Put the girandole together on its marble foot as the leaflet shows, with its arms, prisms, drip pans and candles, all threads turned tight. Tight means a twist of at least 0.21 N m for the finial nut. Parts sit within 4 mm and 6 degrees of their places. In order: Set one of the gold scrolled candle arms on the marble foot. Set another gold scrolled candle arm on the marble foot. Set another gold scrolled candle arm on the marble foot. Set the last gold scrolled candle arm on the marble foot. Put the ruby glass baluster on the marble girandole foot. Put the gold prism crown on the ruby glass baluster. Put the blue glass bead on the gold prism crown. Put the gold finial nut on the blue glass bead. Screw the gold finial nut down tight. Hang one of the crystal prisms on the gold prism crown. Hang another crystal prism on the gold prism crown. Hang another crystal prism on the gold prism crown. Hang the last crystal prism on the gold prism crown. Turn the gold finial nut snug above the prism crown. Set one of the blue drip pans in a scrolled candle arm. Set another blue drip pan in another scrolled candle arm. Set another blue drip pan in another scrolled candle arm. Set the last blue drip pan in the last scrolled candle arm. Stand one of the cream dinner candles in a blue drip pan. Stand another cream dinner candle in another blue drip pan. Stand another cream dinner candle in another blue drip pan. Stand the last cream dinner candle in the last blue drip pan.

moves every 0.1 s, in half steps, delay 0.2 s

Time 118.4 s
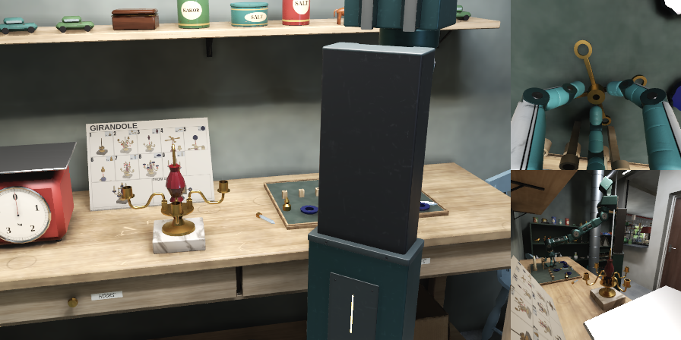C520 R602682703500600500401500514034t500475653i522513652m478513652e586600644

Rt500506499i496498500m504498500
Rt500505499i496498500m504498500
Rt500501500i496498500
Ri501500500m504498500
Rm504498500
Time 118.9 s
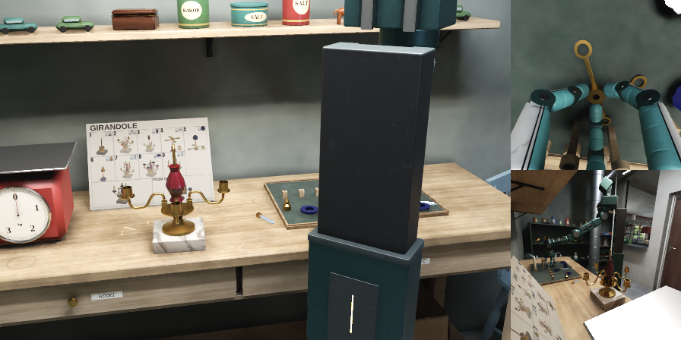C520 R602682703500600500401500514022t500481653i517510652m483510652e586600644

Rm504498500
Rt500502499i499499500m501500500
R501502497t500508497i491495496m507496496
Rt500514494i483490492m514492492
Rt500517491i480488488m518490488
Rt500516492m518490489
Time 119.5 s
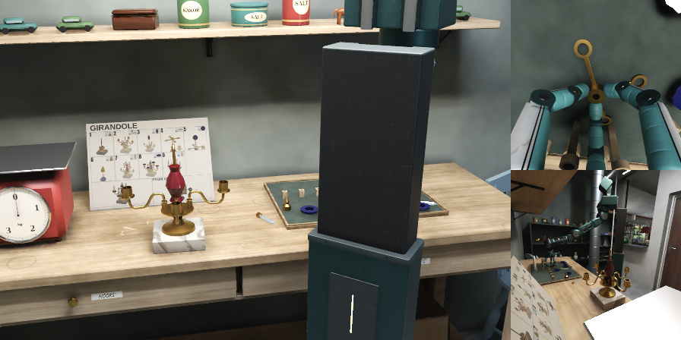C520 R602682703500600500401500514019t500481653i517510652m486508652e586600644

Ri481489489
hold
hold
R500480500
R497460495497500499500
R479444473484494494500
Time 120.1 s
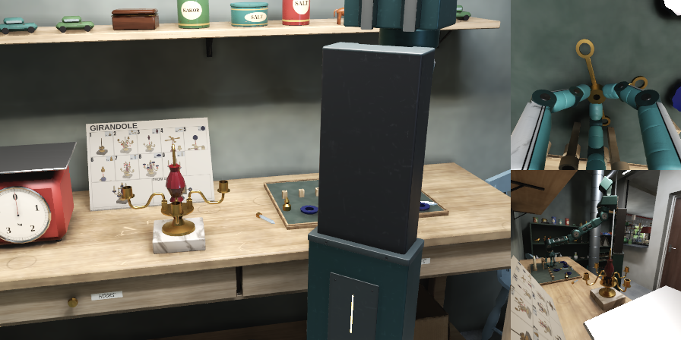C520 R602682703500600499401500514016t500483652i516509651m487507651e586602643

R455438451469488490500
R421440454467480491500
R392442472473472496500
R378444488481468501500
R375448497489466505500
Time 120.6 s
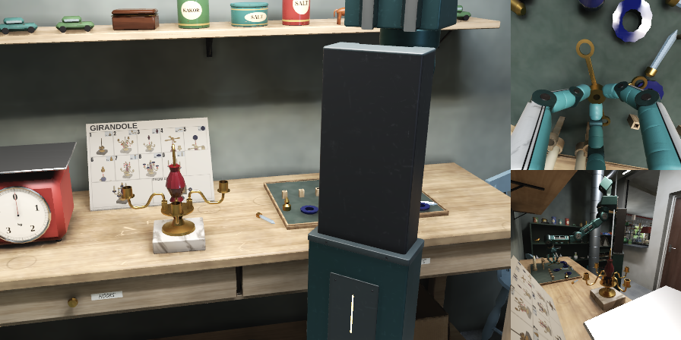C520 R593669695506598483400507505016t500483652i516509651m487507651e580605640

R375450500494464506500
R373450501497462507500
R374450498500462507500
R376450495503462508500
R374452488503462508500t500515493m517491490
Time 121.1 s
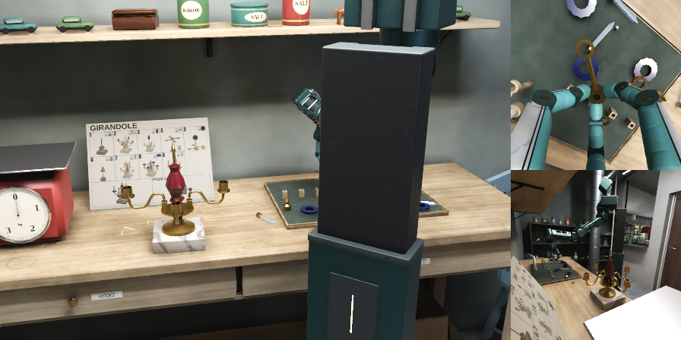C520 R557654693510597477405503469016t500483652i516509651m487507651e558596640

R375450483502464506500
R378448476503464508500m517491490
R381448470503464508500m517491490
R382450461503464508500i481488489m517492490
R383448456503464508500m518492490
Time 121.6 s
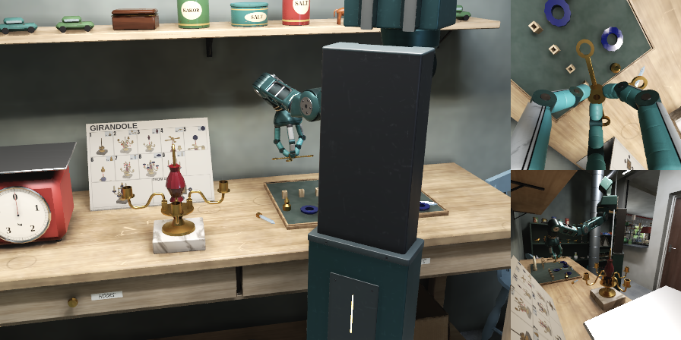C520 R524641689511598483421498439016t500483652i516509651m487507651e541588635

R386448449504464507500m518492490
R388446445504464507500m518492490
R392444440503464508500m518492490
R397442437503464508500m518492490
R403444431504464507500m518492490
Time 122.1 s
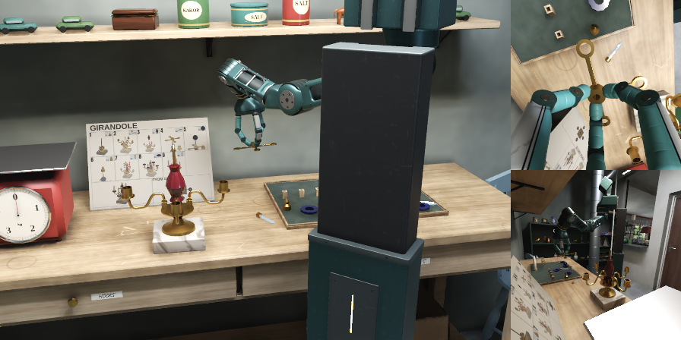C520 R496629678511599489443497418016t500483652i516509651m487507651e528582627

R404442425504466507500m518492490
R409442419503466508500m518492490
R413442414503466508500m518492490
R417446409503466508500m518492490
R422448406503464508500m518492490
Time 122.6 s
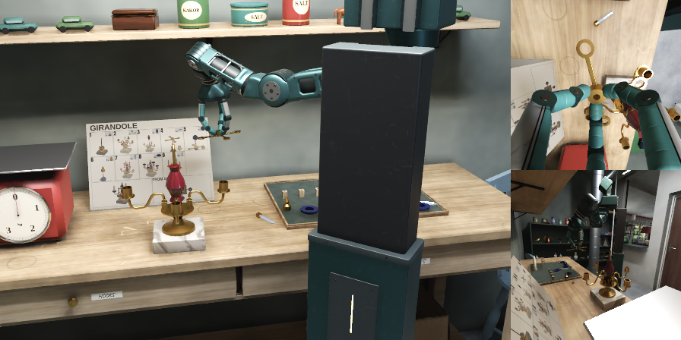C520 R467612658507600496475498403016t500483652i516509651m487507651e514572611

R426454398503464508500m518492490
R431464394503466508500m518492490
R442490404502470506500m518492490
R455514419501474504500m518493490
R475534452501484502500m518493490
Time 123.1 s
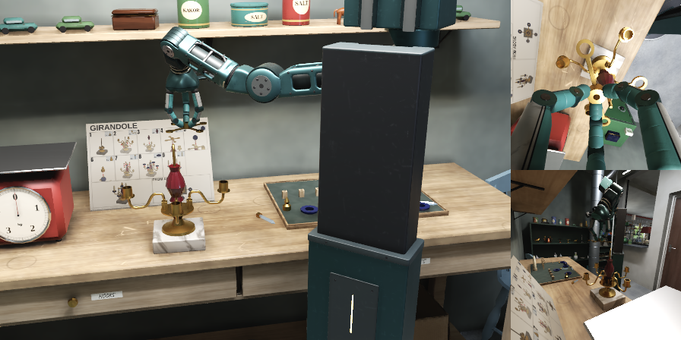C520 R447601632501600500507500400016t500483652i516509651m487507651e507567595

R492538481500494500500m518493490
R500526500m518493490
R502508503498500501500i481488488m518493489
Ri481488488m518493489
Rt501515493m518493490
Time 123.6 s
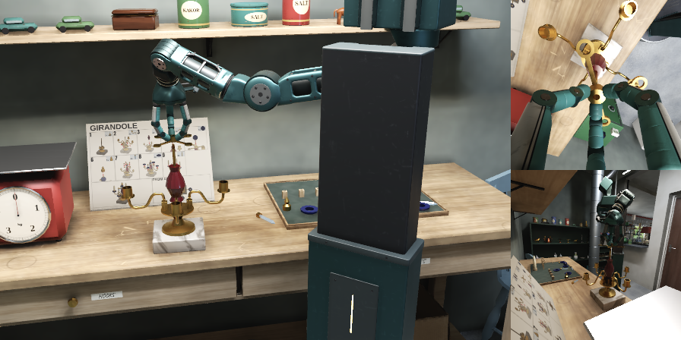C520 R442608623500600501517501401016t500483652i516509651m487507651e506571591

Ri481488488m518493490
Rt501515492i481488488m518493490
R500502500t501515492i481488488m518493490
R498506501501500497500t501515492i481488488m518493490
R498508501502500496500t501514493i481488488m518493490
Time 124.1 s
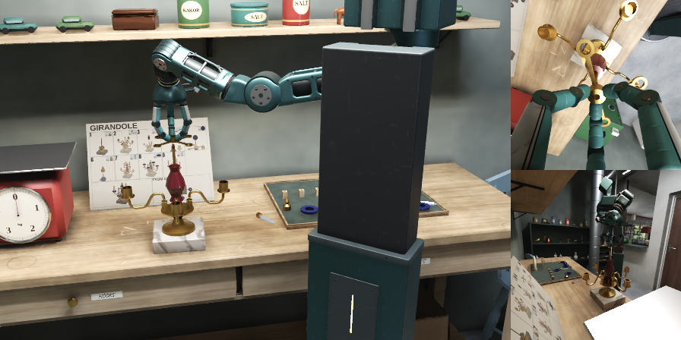C520 R442608623500600500517500401016t500483652i516509651m487507651e507571591

R497506499t501514493i481488488m518493490
R499504498t501514493i481488488m518494490
R502504499t501514493i481488488m518494490
R503506501t501514493i481488488m518494490
R501508502t501514493i481488488m518494490
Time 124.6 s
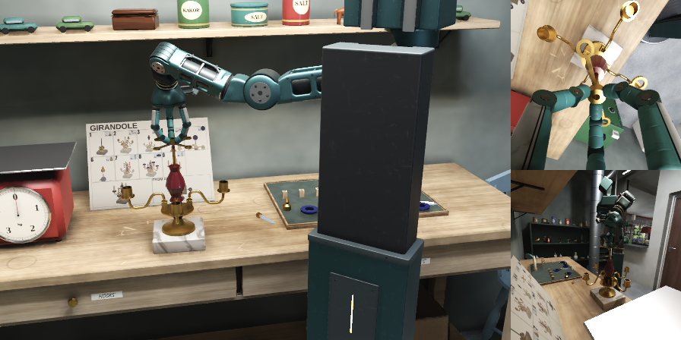C520 R442610623502600501517501401016t500483652i516509651m487507651e506570591

R500506500t501514493i481488488m518494490
Rt501514493i481488488m518494490
Rt501514493i481488488m518494490
R502500499t501514493i480488488m518494490
Rt501514493i480488488m518494490
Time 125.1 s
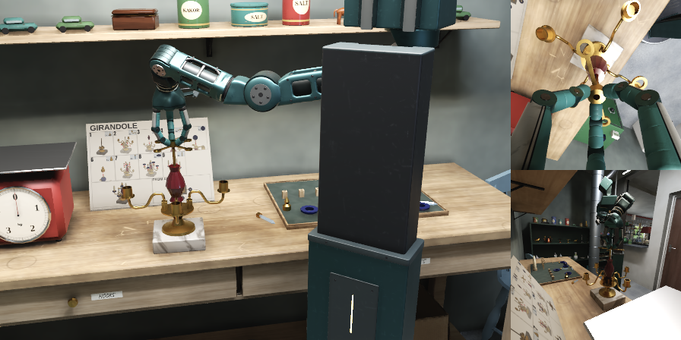C520 R442611623502600501517501401016t500483652i516509651m487507651e506571591

Rt501514492i481488488m518494490
R500498500t501514492i481488488m518494490
R500512500t501514493i481488488m518494491
R500536500t501514493i480488488m518494490
R501554502500498500500t501514493i480487487m518494490
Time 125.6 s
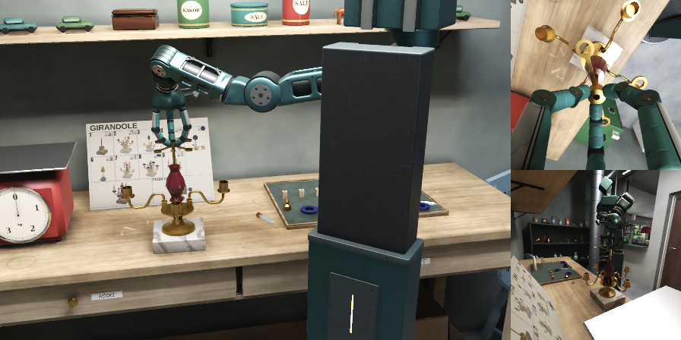C520 R442611623502600501517501401016t500483652i516509651m487507651e506571591

R501554502t501514493i480487487m518494490
R500546500t501514493i480487487m518494490
R502534499t501514493i480487488m518494490
R502520499t501514493i480487488m518494490
Rt501514493i481488488m518494490
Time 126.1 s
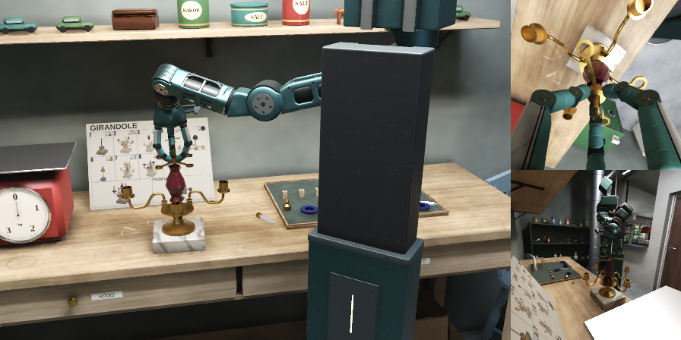C520 R442624623502600501518501402016t500483652i516509651m487507651e508577591

R500500500t501514493i481488488m518494490
Rt501514493i480487487m518495490
Rt501514493i481487488m518495490
Rt501514493i481488488m518495490
Rt501514493i481488488m518495490
Rt501514493i481488488m518495490
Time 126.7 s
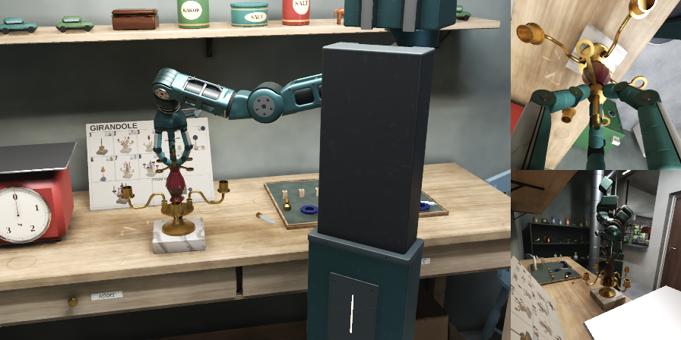C520 R442626623502600501518501402016t500483652i516509651m487507651e508578591

Rt501514493i481487488m518495491
Rt501514494i481487488m518495491
Rt501514494i481487488m518495491
Rt501514493i480487487m518495490
Rt501514493i480487487m518495491
Rt501514493i480487488m518495491
Rt501512495i484490491m514495493
Rt500504498i494496497m506498498
Rt500499500i501500500m499500500
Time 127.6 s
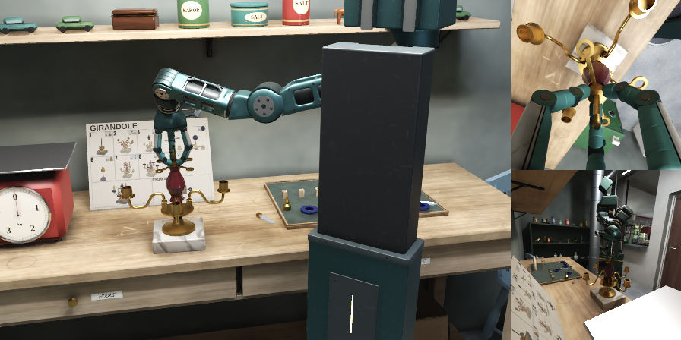C520 R442626623502600501518501402016t500483652i516509651m487507651e508578591

Rt500499500
Rt500499500i501501500m498501500
Rt500498500i501501500m498501500
Rt500495500i504502500m494503500
Rt500495500i505503500m492504500
Rm494503501
hold
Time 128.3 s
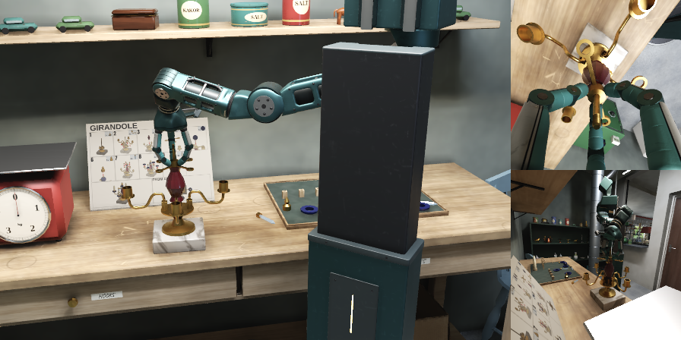C520 R442626623502600501518501402027t500477653i520512652m483510651e508578591

R500498500t500499500m498501501
R500480500i499499500m498501501
R500458500
R500438500
R501430502t500497500i502501501m498501500
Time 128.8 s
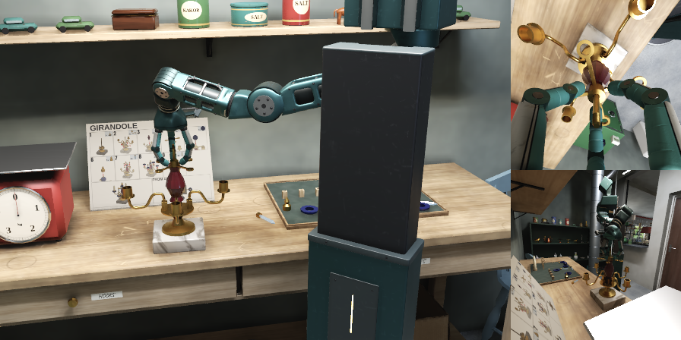C520 R442624623502600501518501402034t500475653i523513652m478513652e508577591

R511420517499504498500t500492500i507504501m493504500
R523414538499510498500t500492500i507504500m493504500
R540436570498518501500
R559470598498524501500
R572504611500528500500
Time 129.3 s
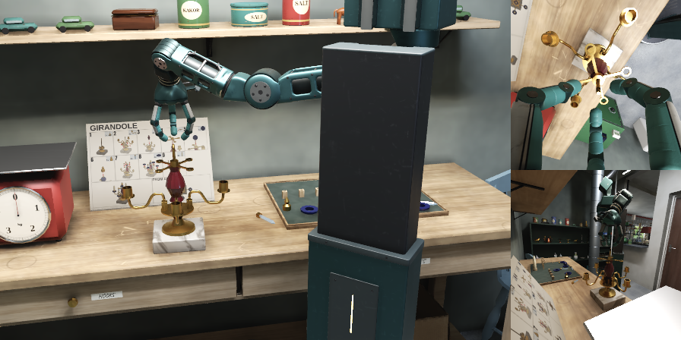C520 R445603628502600501513501401048t500467653i528516652m472516653e507568596

R577522610500528500500
R581534602500528500500
R585538597500528500500
R589542589500528500500
R596542585500528500500
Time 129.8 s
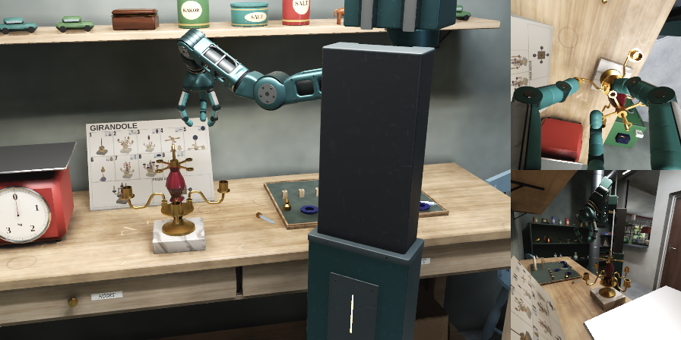C520 R463605654501600500490500400051t500466653i529517652m471517653e514575609

R601544579502528499500
R604544572502528499500
R607544565500528500500
R612544559500530500500
R617544552500530500500
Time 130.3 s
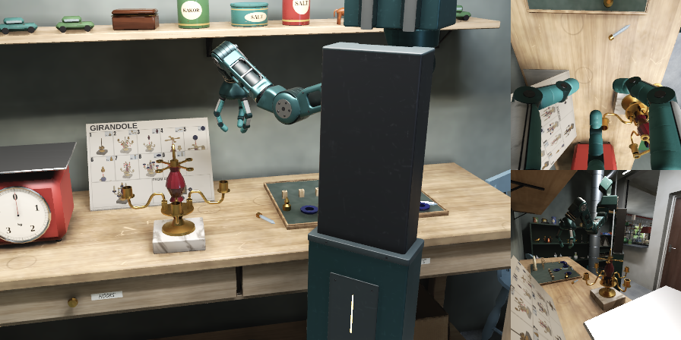C520 R488617676501600500465500406051t500466653i529517652m471517653e528588622

R619544545500528500500
R621542537500528500500
R623542528502530499500
R624542520502530499500
R627540513499530498500
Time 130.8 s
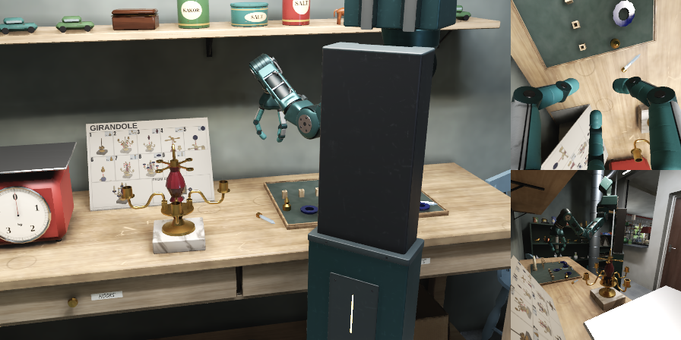C520 R522630689500600500439499420051t500466653i529517652m471517653e549604629

R629540505499530498500
R628540496500530500500
R628540486500530500500
R627538477500530500500
R624538469499532498500
